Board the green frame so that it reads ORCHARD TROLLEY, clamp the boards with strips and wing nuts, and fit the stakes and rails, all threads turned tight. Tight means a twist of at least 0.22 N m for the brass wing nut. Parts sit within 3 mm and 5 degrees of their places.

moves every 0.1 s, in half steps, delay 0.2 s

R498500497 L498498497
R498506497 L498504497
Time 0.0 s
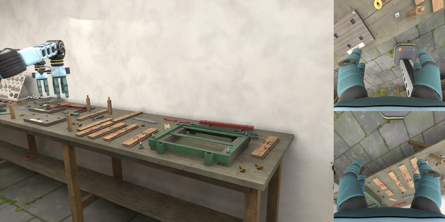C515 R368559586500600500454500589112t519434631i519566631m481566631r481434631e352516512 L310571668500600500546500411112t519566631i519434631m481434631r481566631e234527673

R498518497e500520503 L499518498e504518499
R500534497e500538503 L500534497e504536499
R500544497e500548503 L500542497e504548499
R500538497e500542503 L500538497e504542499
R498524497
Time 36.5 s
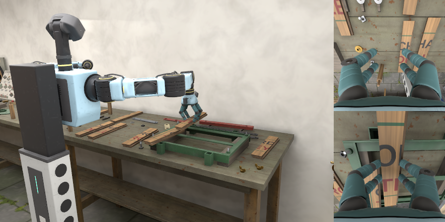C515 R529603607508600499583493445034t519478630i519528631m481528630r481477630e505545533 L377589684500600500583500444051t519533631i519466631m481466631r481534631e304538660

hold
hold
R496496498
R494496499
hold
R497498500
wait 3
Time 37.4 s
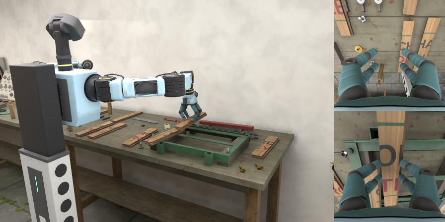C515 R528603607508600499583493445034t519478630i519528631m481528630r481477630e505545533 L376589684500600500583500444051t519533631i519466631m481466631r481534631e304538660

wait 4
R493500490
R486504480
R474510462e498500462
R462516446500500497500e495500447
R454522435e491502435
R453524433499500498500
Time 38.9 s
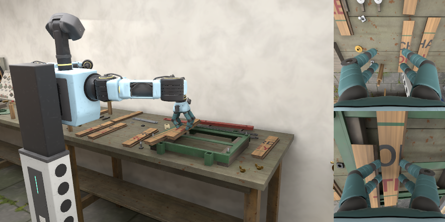C515 R518610591510600499583491445034t519478630i519528631m481528630r481477630e503546517 L376589684500600500583500444051t519533631i519466631m481466631r481534631e304538660

R493518490
R494512492498500501500
R494508492
R495506496497500502500
R496506498495500503500
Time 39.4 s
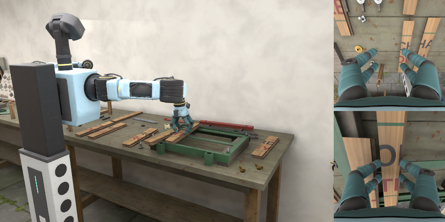C515 R516614590509600498583491445034t519477631i519528631m481528630r481477630e502547515 L377589684500600500583500444051t519533631i519466631m481466631r481534631e304538660

hold
R498504497t500510497i500484496m500482495r500517494
Rt500503499i500494499m500494499r500506499
R498502497t500498500i500501500m500501500r500499500
R498502497t500496500i500503500m500503500r500496500
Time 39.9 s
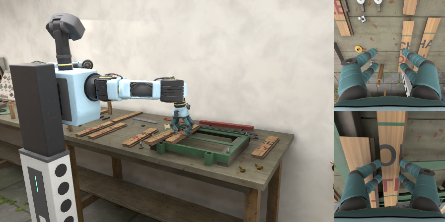C515 R516615590508600496583492445035t519478631i519529631m481528631r481478630e503547516 L377589684500600500583500444051t519533631i519466631m481466631r481534631e304538660

Rt500495500i500503500m500503500r500495500
hold
Rt500495501m500502500
Rt500495501r500495501
Rt500494501r500494501
Rt500493501
Rr500493501
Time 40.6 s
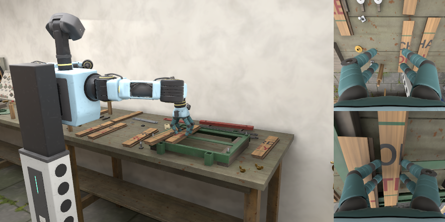C515 R517615589508600496583492444041t519475630i519533631m481533631r481475630e503547516 L377589684500600500583500444051t519533631i519466631m481466631r481534631e304538660

R497502500t500492502i500499500m500497500r500493501
Ri500497500r500493501
R497500500t499492502m500497500r500492501
R497500500502498506500t499492501
R499496498509498516500
R499490498517500527500t500492501
R499486498520500532500
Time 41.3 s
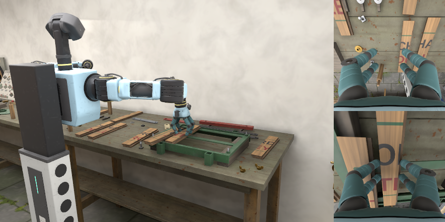C515 R517615589506600497583493445041t518473631i519530631m481530631r481473630e502547515 L377589684500600500583500444051t519533631i519466631m481466631r481534631e304538660

R499484498520500532500
R492488503516500523500t500499500r500501500
R486492508t500502499i500499499r500504499
R478496513t500505499
R474498516r500503500
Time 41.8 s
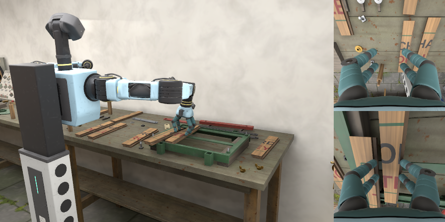C515 R517613589486599510582517445047t518467632i519530631m481530631r481468631e501547512 L376589684500600500583500444051t519533631i519466631m481466631r481534631e304538660

R476498514t500503500r500502500
R478500511
R483500507i500497500m500497499
Rm500495499
Ri500493500m500492499
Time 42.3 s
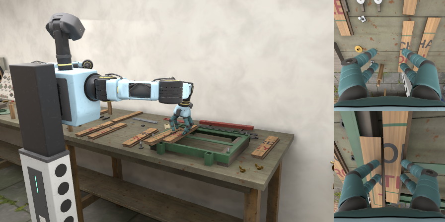C515 R513612592486598510582518445046t518472631i519534630m481534631r481472630e502547513 L377589684500600500583500444051t519533631i519466631m481466631r481534631e304538660

Ri500491500m500490499
Ri500489500m500489499
Ri500488500m500488499
Ri500487499m500487499
R488502501i500486499m500486498
R487502499i500485499m500485498
R486502498i500485498m500485498
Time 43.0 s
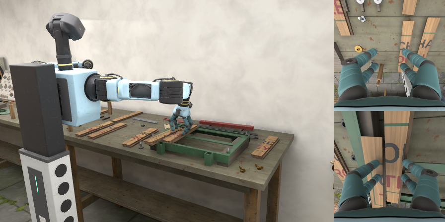C515 R513612592486599510582517445046t518472631i519535631m481535631r481472630e502547513 L377589684500600500583500444051t519533631i519466631m481466631r481534631e304538660

R486502498i500484498m500484498
R483502497i500483497m500483497
R482502495i500483497m500483497
R482502495i500482497m500483497
Rm500483497
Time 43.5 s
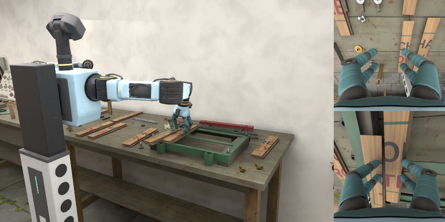C515 R512612591487599510582517445044t518472631i519533631m481532631r481472630e501547512 L377589684500600500583500444051t519533631i519466631m481466631r481534631e304538660

R487506499t500499500i500488498m500488498r500499500
hold
hold
Rm500489499
hold
hold
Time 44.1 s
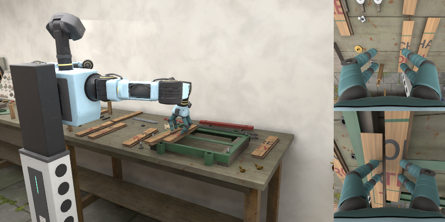C515 R512612591487599510582516446041t518471631i519529631m481528630r481471630e501547511 L377589684500600500583500444051t519533631i519466631m481466631r481534631e304538660

R487500502500500507500m500490499
R485494503i500489498
R479494512500500507500
R475496520
R473500521
R478504518i500484497
R482508515i500481497m500482497
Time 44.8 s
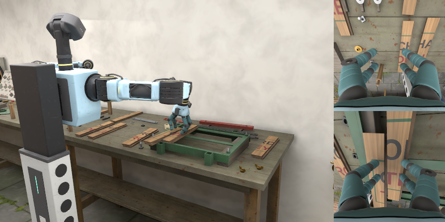C515 R511611592485598509582518445048t518471631i519535631m481535632r481471630e502547513 L377588684500600500583500444051t519533631i519466631m481466631r481534631e304538660

R485512513i500479497m500480496
Ri500477496m500478496
Ri500475496m500477495
R493512507i500474495m500475495
R500512503i500473495m500474494
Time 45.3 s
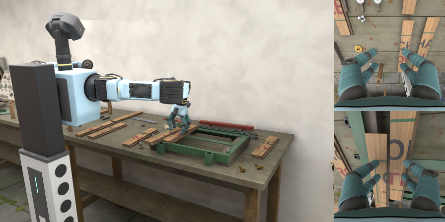C515 R510611592486599509581517444050t518471631i519537631m481537632r481471630e502547514 L377588684500600500583500444051t519533631i519466631m481466631r481534631e304538660

R508510497i500472494m500474494
R513510494i500473494m500475494
R518508490m500477494
R519506489m500481494
R521504488i500484496m500486495
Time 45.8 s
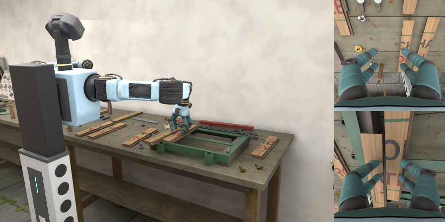C515 R513612590485598509581518445036t518471631i519523629m481523629r481471630e501548512 L377589684500600500583500444051t519533631i519466631m481466631r481534631e304538660

R522502487i500490498m500492497
R518500487i500496499m500498499
R512498489i500502500m500507502
Rt500499500i500514504m500515505
R502494496i500517504m500516505r500499501
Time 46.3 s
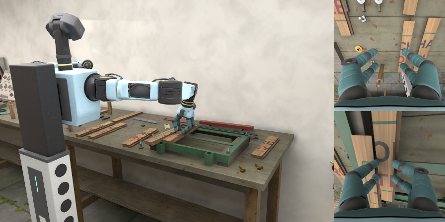C515 R517613588483598510582519446024t518471631i519511627m481512626r481471630e501548511 L376589684500600500583500445051t519533631i519466631m481466631r481534631e304538660

R500484497t500499500i500515503m500512503
R499472498t500499500
R499468498r500499500
R499472498
hold
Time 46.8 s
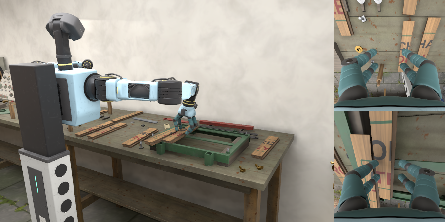C515 R518610588483598510582519446042t518470631i519529631m481529631r481470631e501547510 L377589684500600500583500444051t519533631i519466631m481466631r481534631e304538660

hold
hold
R497498500
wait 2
R489496498499500498500t500496500i500505500m500505500r500496500
R479494498497500495500
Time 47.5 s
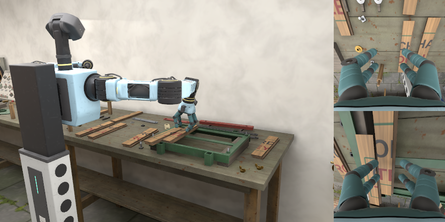C515 R518607587483598510582519446044t518470631i519530631m481530631r481470631e501547510 L377589684500600500583500444051t519533631i519466631m481466631r481534631e304538660

R457486494490502490500
R437480493487502485500
R417476493482504481500t500499500
R408474491479504478500
R415476491481504479500
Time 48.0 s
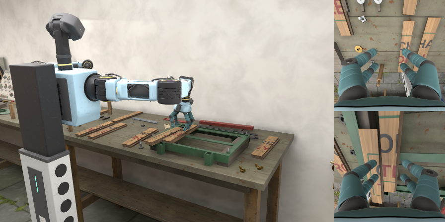C515 R511605587490599505582511444052t518466631i519534631m481534631r481466631e500547509 L377589684500600500583500444051t519533631i519466631m481466631r481534631e304538660

R428480492483502483500e510490528
R448486495488502489500e508490526
R465490495491502494500
R480496497
hold
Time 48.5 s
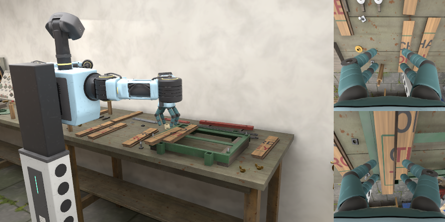C515 R496601585503600493581494442053t518466631i519534631m481534631r481466631e502545513 L376589684500600500583500444051t519533631i519466631m481466631r481534631e304537660

R496498498
hold
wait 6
R508502501500498497500
R521504505499498496500
R544510511500498493500
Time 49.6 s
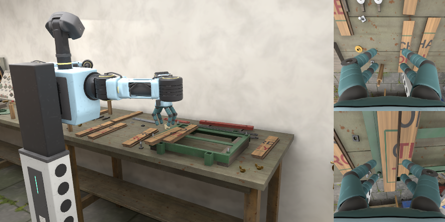C515 R494600585503600491581492442053t518466631i519534631m481534631r481466631e502545514 L376589684500600500583500444051t519533631i519466631m481466631r481534631e304537660

R565516516499496491500
R581520521499496488500
R588522524498494487500
R581520521500496486500
R566518517499496488500
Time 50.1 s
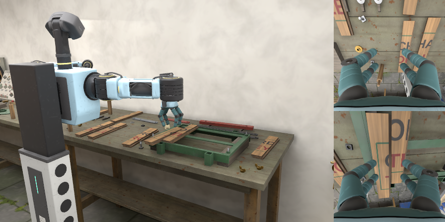C515 R506603588509599490582487444053t518466631i519534631m481534631r481466631e503546518 L376589684500600500583500444051t519533631i519466631m481466631r481534631e304537660

R543520509
R525522504501498494500
R511526502e502498506 Le503502500
R504524499
R500520500
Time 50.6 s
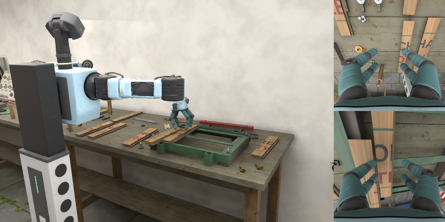C515 R518608591515598490582482445053t518466631i519534631m481534631r481466631e504547521 L376589684500600500583500444051t519533631i519466631m481466631r481534631e304537660

R499512498
R499508498
R499504496
R504506495
R505506494r500498500
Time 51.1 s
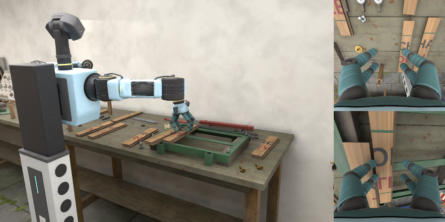C515 R518611591515598490582482446052t518466631i519534631m481534631r481467631e504546521 L376589684500600500583500444051t519533631i519466631m481466631r481534631e304537660

R509508491
R512508489
R515510487
R517512486r500500501
R522512482r500501501
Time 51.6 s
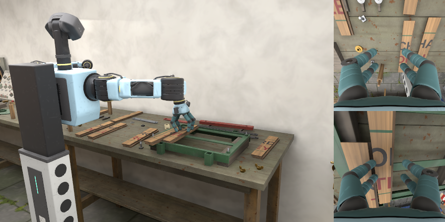C515 R519611590515598491582483446054t518465631i519534631m481534631r481464630e504547520 L376589684500600500583500444051t519533631i519466631m481466631r481534631e304537660

R527512479
R532512475t500502500
R535514473t500503500i500496500m500496500r500506501
R530514477t500507499i500490499m500490499r500511499
Rt500509499i500489498m500489498r500514499
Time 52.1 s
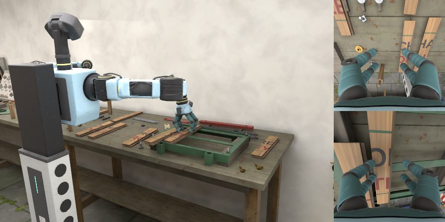C515 R523611588514599492582484445054t519464631i519534631m481534631r481461631e503547517 L376589684500600500583500444051t519533631i519466631m481466631r481534631e304537660

R515514487
R509508491t500502500i500499500m500499500r500506500
R504492495t500498501i500503501m500503501r500500501
R498478497t500497501i500505501m500505501r500497501
R482466498497500500500t500497501i500505501m500505501r500497501
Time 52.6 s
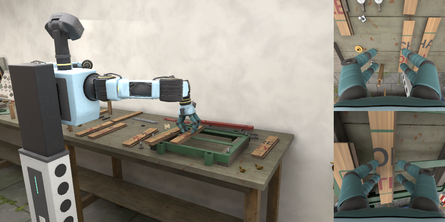C515 R526612586514599491582483445038t519470630i519525629m481525630r481470630e503547516 L376589684500600500583500444051t519533631i519466631m481466631r481534631e304537660

R460458499500502503500i500505501m500505501r500499501
R427462497499502506500t500498501i500506501m500506501r500497501
R403468495501504509500t500498500r500498500
R389474495501504512500
R391478494501506512500m500502500
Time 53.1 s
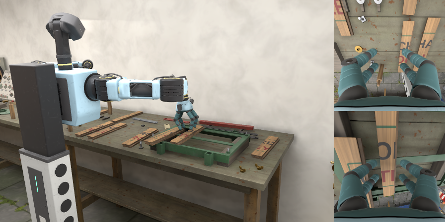C515 R519605586513599490582484445049t519466631i519532631m481532631r481467631e502546515 L377589684500600500583500444051t519533631i519466631m481466631r481534631e304537660

R402482493501504512500
R419486493500504510500
R441490495
R461494496499502506500
R479496498
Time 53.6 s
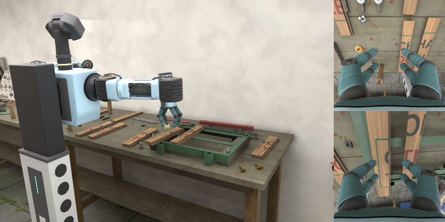C515 R498601585506599491581490442052t519465631i519534631m481534631r481466631e502545514 L376589684500600500583500444051t519533631i519466631m481466631r481534631e304537660

hold
R496498498501500502500
hold
hold
R499500498
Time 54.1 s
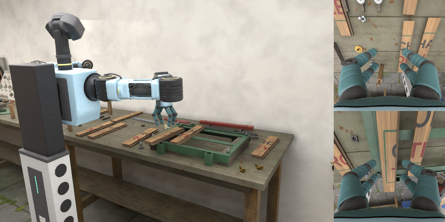C515 R495600585504600491581491442052t519465631i519534631m481534631r481466631e502545514 L376589684500600500583500444051t519533631i519466631m481466631r481534631e304537660

hold
hold
R500502500
hold
hold
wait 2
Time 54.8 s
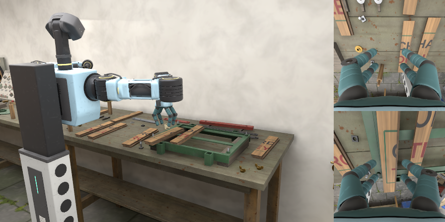C515 R495601585504600491581492442052t519465631i519534631m481534631r481466631e502545514 L376589684500600500583500444051t519533631i519466631m481466631r481534631e304537660

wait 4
R497506495t500501500i500499500m500499500r500501500
R495516493i500500499
R495532489501500502500i500500499
R494542487i500501500
R494544487i500500501
R496540491503500500500
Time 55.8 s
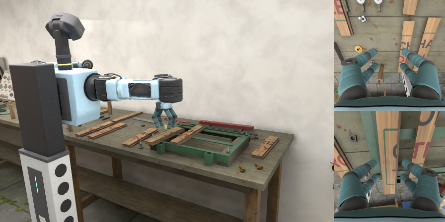C515 R494606584503600491581492442052t519466631i519534631m481534631r481466631e502546513 L376589684500600500583500444051t519533631i519466631m481466631r481534631e304537660

R497536495
R498534497
R498528497
R499520498
hold
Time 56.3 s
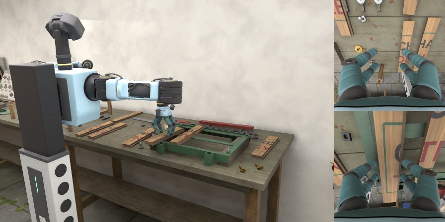C515 R493614583503600492581493442051t519466631i519534632m481534631r481466631e501548512 L376589684500600500583500444051t519533631i519466631m481466631r481534631e304537660

hold
Rt500504501i500495500m500495500r500505500
Rt500504501
Rt500504501i500495500m500495500r500505500
Rt500505500i500499499m500500499r500505500
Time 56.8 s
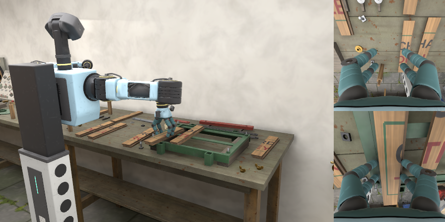C515 R493614583503600494581494442047t519468631i519531632m481531631r481469631e501548511 L376589684500600500583500444051t519533631i519466631m481466631r481534631e304537660

Ri500500499r500505500
Rt500501500i500498499m500498500r500501500
Rt500504500i500491499m500491499r500507499
Rt500509498i500482496m500483497r500514496
Rt500515496i500475493m500476493r500523493
Ri500475493m500476493r500524492
Ri500476493
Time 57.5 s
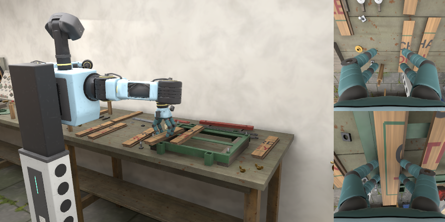C515 R493614583503600494581494442040t518472630i519529631m481529631r481472631e501548511 L376589684500600500583500444051t519533631i519466631m481466631r481534631e304537660

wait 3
R500496497
R500488497
R500476497
R499460498
R502442503
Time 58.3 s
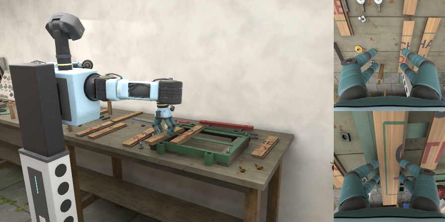C515 R494613583503600493581493442040t518472630i519529631m481528631r481472631e501548512 L377589684500600500583500444051t519533631i519466631m481466631r481534631e304537660

R512428514
R536436541502498499500e511482536 Le500500500
R560454568505498497500e518484561
R578474590507496495500e519484579
R583488598507496495500e517486583
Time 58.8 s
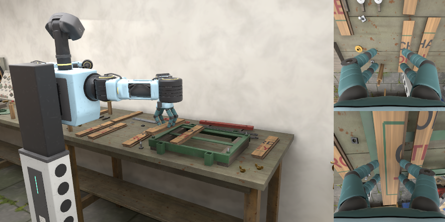C515 R499601589503600494581494442040t518472630i519529631m481528631r481472631e503545516 L376589684500600500583500444051t519533631i519466631m481466631r481534631e304537660

R581496595507496495500e513492581
R575500586507496493500
R562506571
R549512556505498494500
R533516536
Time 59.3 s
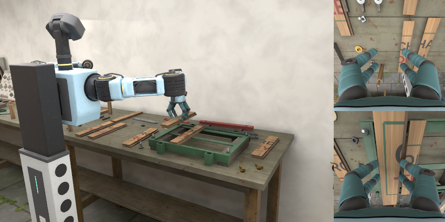C515 R515600608506600497583493444040t518472630i519529631m481528631r481472631e505543533 L377589684500600500583500444051t519533631i519466631m481466631r481534631e304537660

R518518519
hold
hold
hold
hold
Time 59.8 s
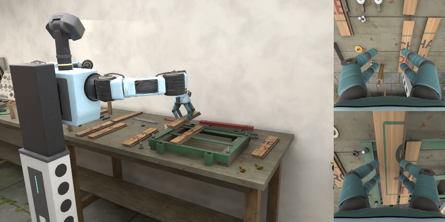C515 R520603613508600499583493444040t518472630i519529631m481528631r481472631e505544537 L376589684500600500583500444051t519533631i519466631m481466631r481534631e304537660

hold
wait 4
R493500490
R485504479
R471510459501500502500
R459516441
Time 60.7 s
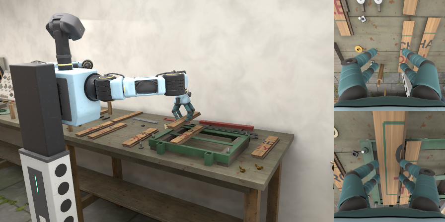C515 R519603612508600499583493444040t518472630i519529631m481528631r481472631e505545536 L377589684500600500583500444051t519533631i519466631m481466631r481534631e304537660

R453520430502498503500
R453520430
R463522443
R471524459
R481528477
